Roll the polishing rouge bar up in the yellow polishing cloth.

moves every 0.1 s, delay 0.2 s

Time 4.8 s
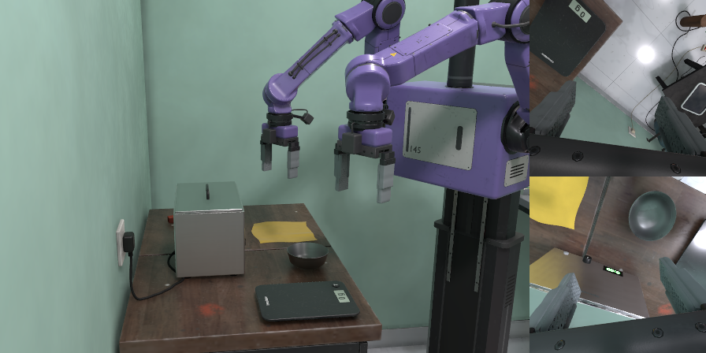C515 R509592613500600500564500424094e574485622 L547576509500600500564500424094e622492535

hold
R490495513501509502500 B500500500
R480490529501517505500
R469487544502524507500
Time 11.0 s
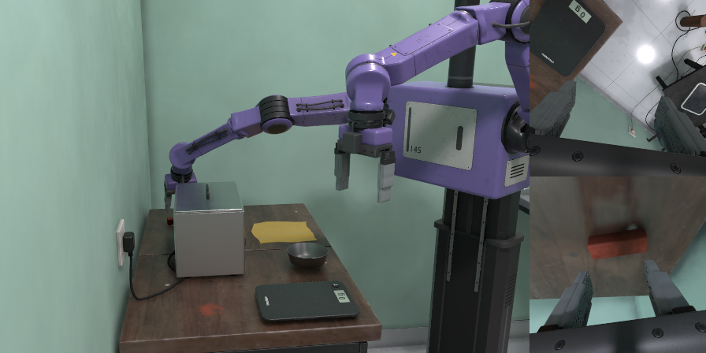C515 R427642688484591539408500462062e506556637 L547576509500600500564500424094e622492535

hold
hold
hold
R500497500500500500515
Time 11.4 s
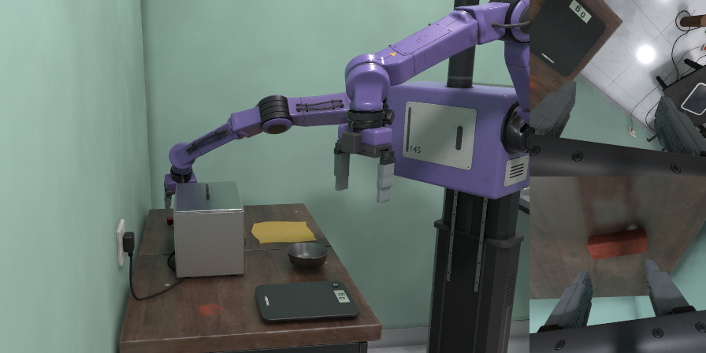C515 R427641688484591539408500462062e506556637 L547576509500600500564500424094e622492535

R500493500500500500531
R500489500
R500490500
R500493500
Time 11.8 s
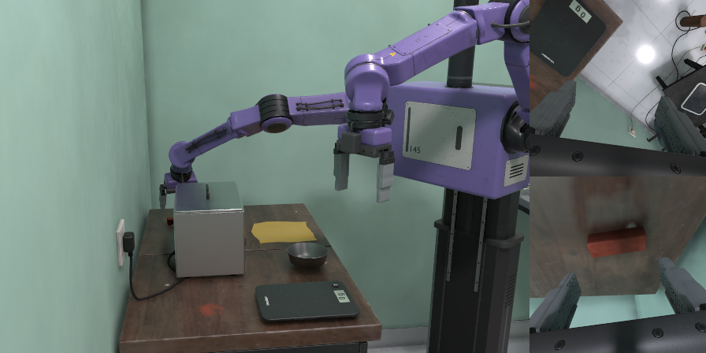C515 R427640688484591539408500462093e506555637 L547576509500600500564500424094e622493535

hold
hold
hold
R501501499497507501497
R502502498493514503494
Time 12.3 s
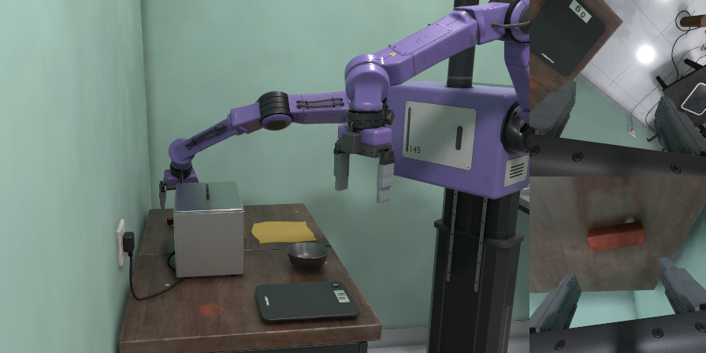C515 R427638688484591539408500462093e506553636 L547576509500600500564500424094e622493535

R502504498491520504500
R501504498490521504500
R501504498490521504500
R501504498490520504495
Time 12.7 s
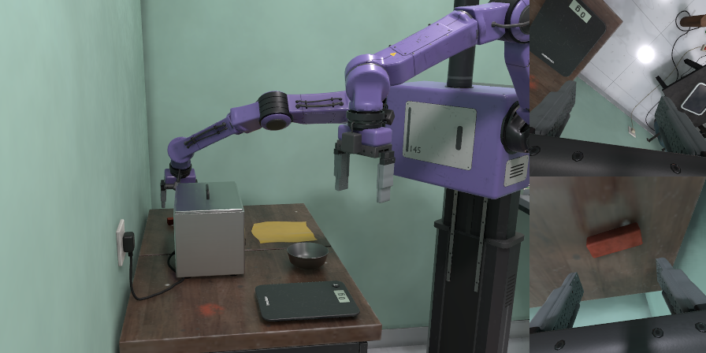C515 R427639687487593535403494478087e506554639 L547576509500600500564500424094e622492535

R501504497491520505500
R501504498491520504497e500506509
R501504498490521504500
R501504498490520504497
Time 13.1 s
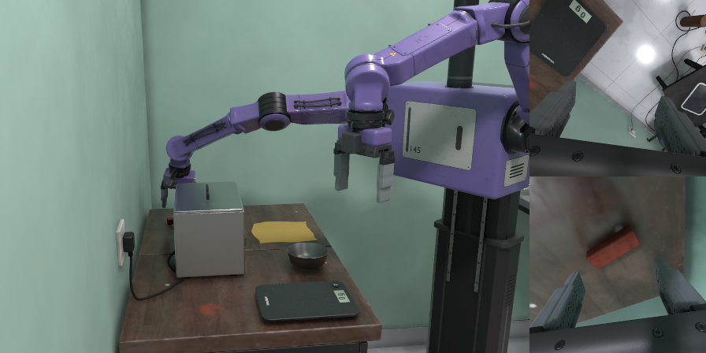C515 R428640687490596526401488505079e505555643 L547576509500600500564500424094e622493535

R500504497490520505500
R500504498491520505500
R500504498490521504500
R500504498490521504495
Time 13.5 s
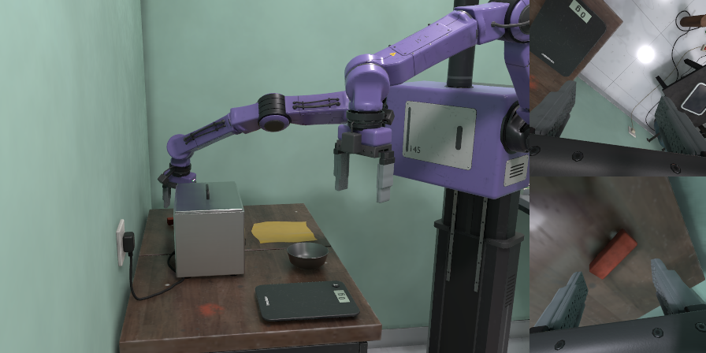C515 R428642686490598517406485531076e505556647 L547576509500600500564500424094e622492535

R500504498490520504500
R500504498491520504497
R500504498491520504500
R499504498490521505497
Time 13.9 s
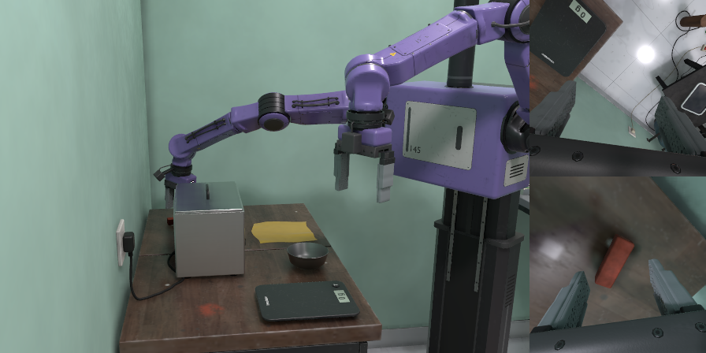C515 R428643685488599508418486556068e505556650 L547576509500600500564500424094e622492535

R499504498490521505500
R499504499490520504497
R499504498491520504500
R499503498491520504500
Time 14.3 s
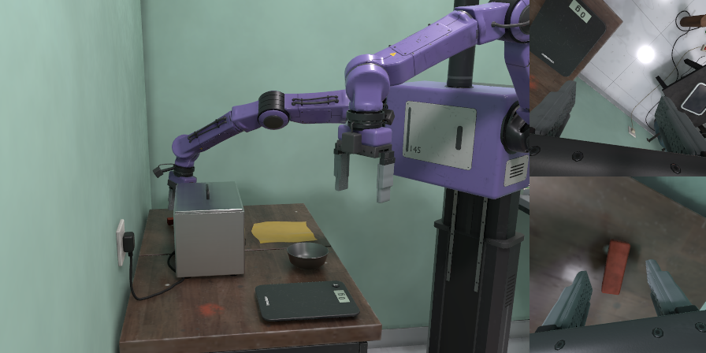C515 R428645685484599500436490576062e505555652 L547576509500600500564500424094e622492535

R499503498491521505500
R499503499491519504495
R499503499493513503500
R500504500497506501497
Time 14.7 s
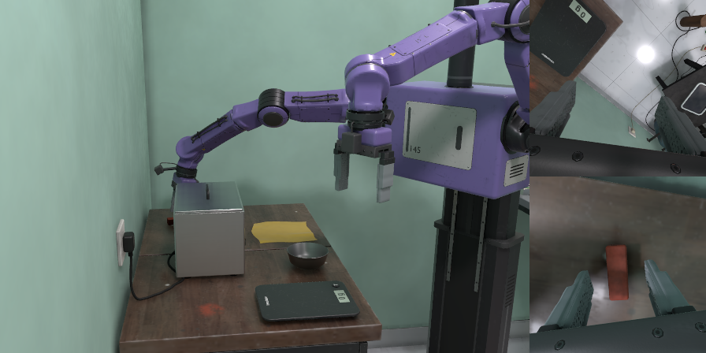C515 R427646684478597493458497591057e505554654 L547576509500600500564500424094e622492535

R500504500
R500504500
R500503500500500500500
R500503500
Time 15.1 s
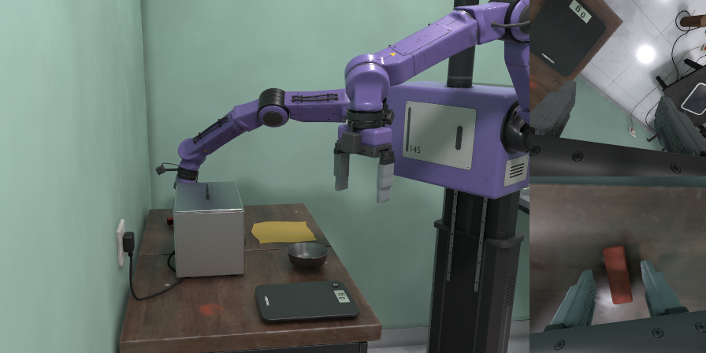C515 R427648684476597491466500594054e506554655 L547576509500600500564500424094e622492535

R500503500
R500503500
R501503500
R501503500
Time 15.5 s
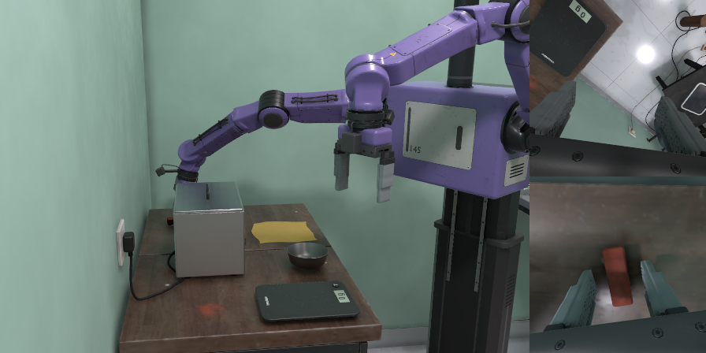C515 R427649684476597491466500594054e506555655 L547576509500600500564500424094e622492535

hold
R500502500
R500502500
R500502500
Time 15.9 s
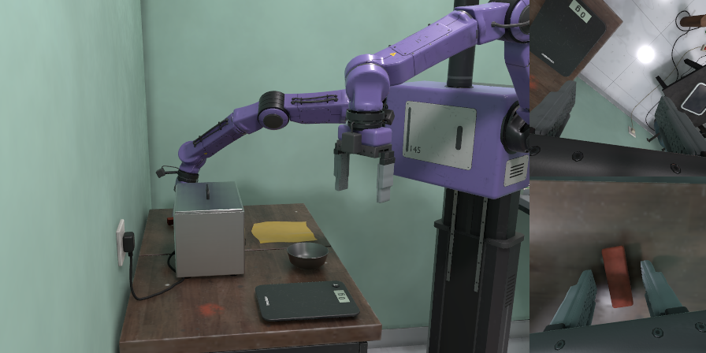C515 R427650684476597491466500594054e506556655 L547576509500600500564500424094e622492535

hold
R500501500
hold
R500501500500500500477
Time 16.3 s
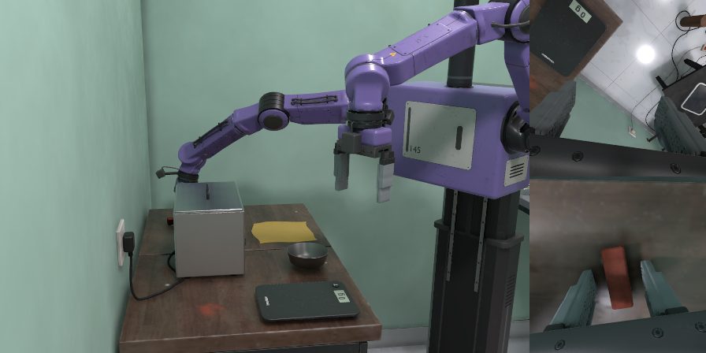C515 R427651684476597491466500594054e506556656 L547576509500600500564500424094e622492535

hold
hold
hold
R500499500500500500486
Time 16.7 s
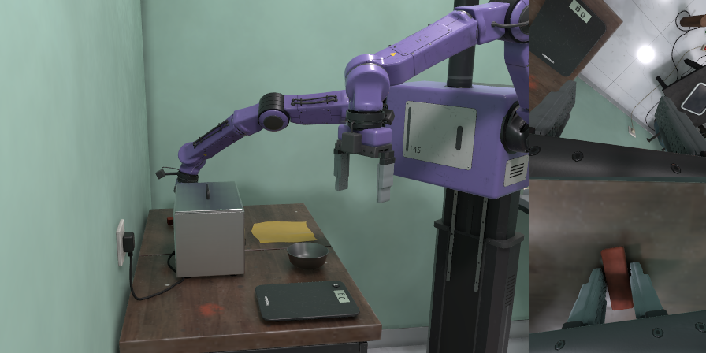C515 R427651684476597491466500594031e506557656 L547576509500600500564500424094e622492535

hold
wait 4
R501498500
R501496500
R500495500e500498495
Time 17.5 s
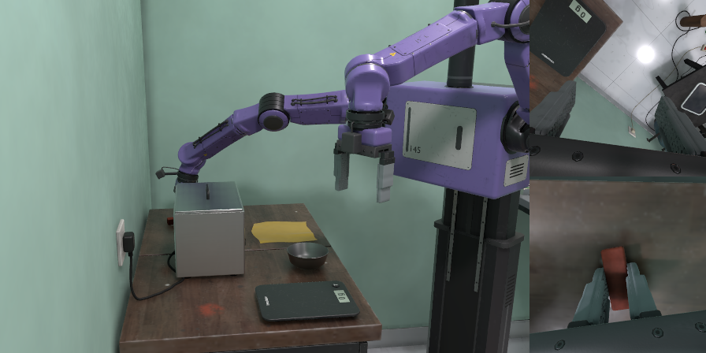C515 R427651684476597491466500594024e506557656 L547576509500600500564500424094e622492535

hold
hold
R500499499
hold
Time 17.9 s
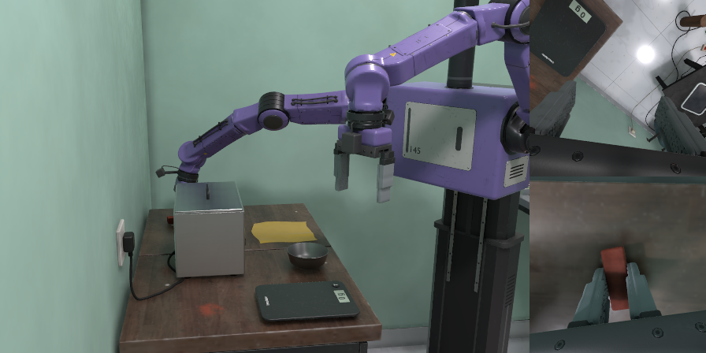C515 R427650684476597491466500594024e506556655 L547576509500600500564500424094e622493535

hold
R501492500
R501485500
R500479500
R500479500
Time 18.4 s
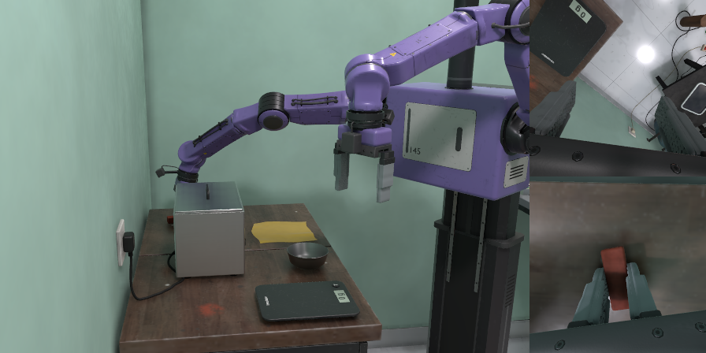C515 R427649684476597491466500594024e505556654 L547576509500600500564500424094e622493535

R500485500
hold
hold
hold
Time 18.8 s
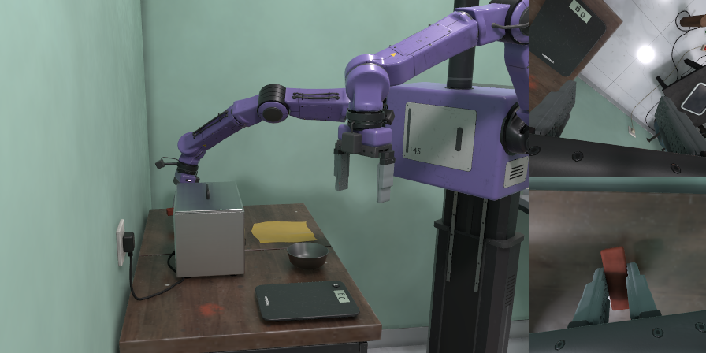C515 R427642684476597491466500594024e505550653 L547576509500600500564500424094e622493535

R506496497500489500500
R513492495500477500500
R521489493500469500500
R526489493500467500500
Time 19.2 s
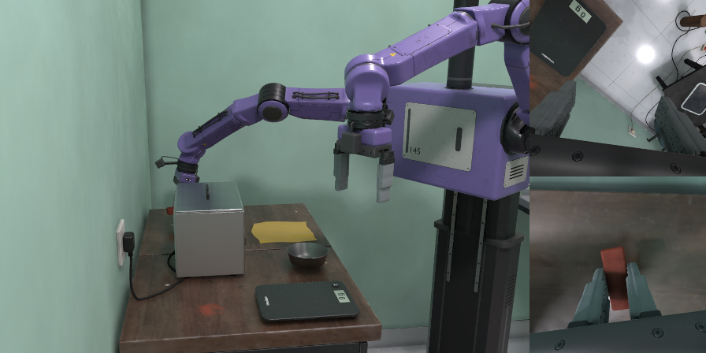C515 R427642684476597491463500593024e506549653 L547576509500600500564500424094e622493535

R529490492500467500500e503475500
R531491492500467500500e503477498
R532492492500467499500
R533494492500467499500
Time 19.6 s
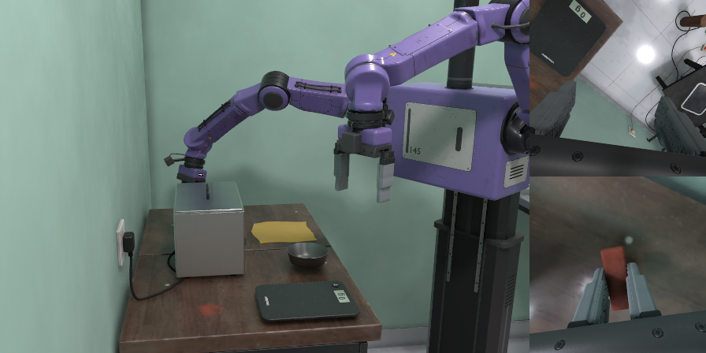C515 R435638681481597482430499571024e507540654 L547576509500600500564500424094e622493535

R534494492500467499500
R534495492500467499500
R534495492500467499500
R534495492500467499500
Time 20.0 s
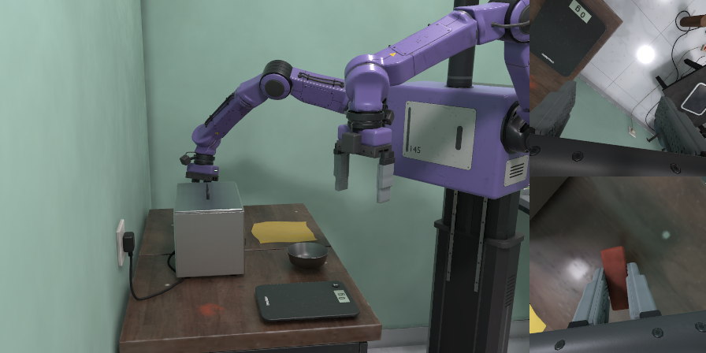C515 R447636678490597476407499538024e508532654 L547576509500600500564500424094e622492535

R534496493500467500500e505485494
R534496493500467500500e505486492
R534497493500467499500e505487491
R534497493500467499500e505488491
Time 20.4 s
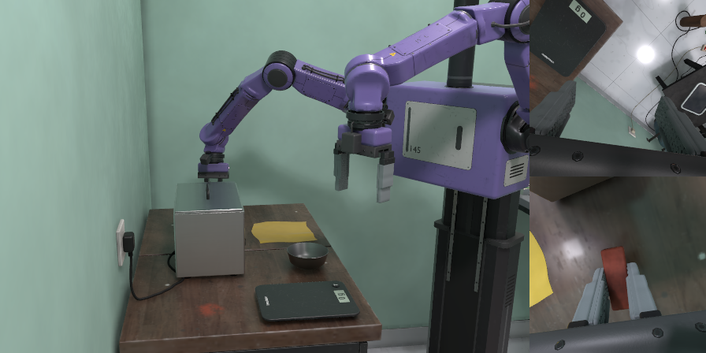C515 R459634676500597475400499498024e510526653 L547576509500600500564500424094e622492535

R534497494500467499500
R534498494500467499500
R534498494500467499500
R534498494500467499500
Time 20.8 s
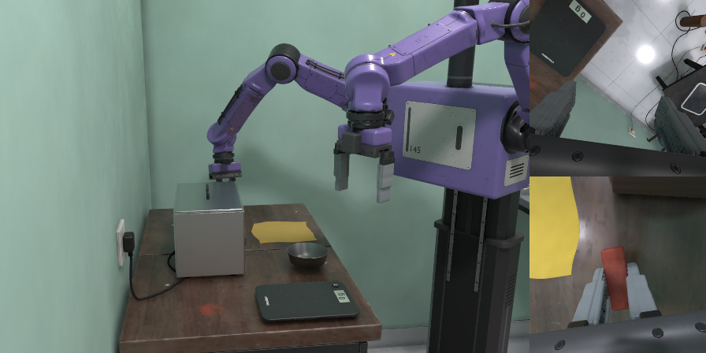C515 R471633673510597477409499458024e512521649 L547576509500600500564500424094e622492535

R533499494500467500500
R533499494500467500500e507489485
R532500495500467499500
R531500495500467499500
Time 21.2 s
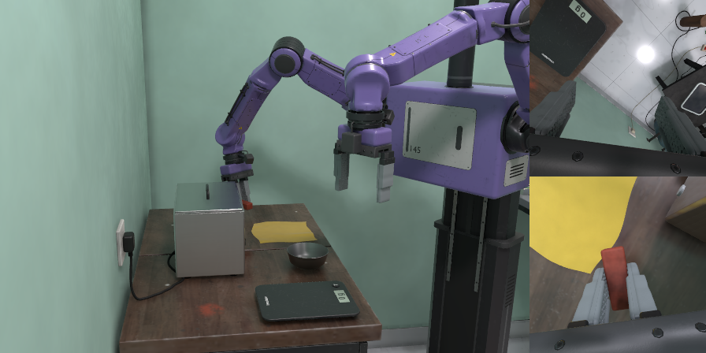C515 R483633671519597483433500425024e515516646 L547576509500600500564500424094e622492535

R528501496500467500500
R525502497500467500500
R521503498500467500500
R517503498501469499500
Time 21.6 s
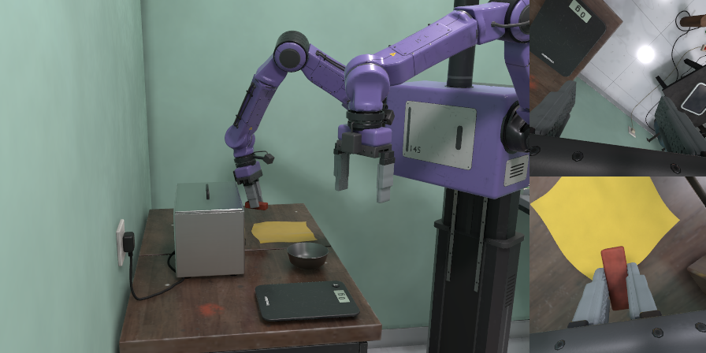C515 R494633669524597492469500405024e518512641 L547576509500600500564500424094e622492535

R510502499501478500500
hold
hold
hold
